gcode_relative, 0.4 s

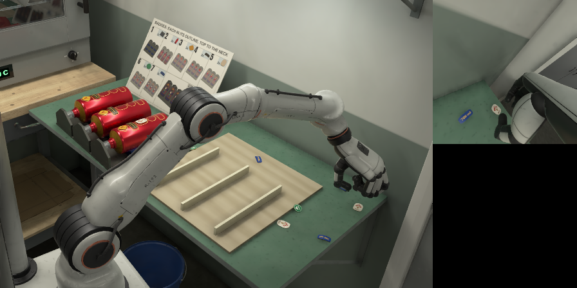R 823 -137 52, 1 -1 -100, 53 -85 2, 18, tips 24 38 155, 24 94 157, 9 62 105, -14 57 93, -31 55 84. Base. Camera -243 -779 949, 53 65 -55, 80 -60 7

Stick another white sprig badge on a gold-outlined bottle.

G91 G1 X4.8 Y-7.2 Z-14.8 A0.1 B0.0 C-4.9 S19.6
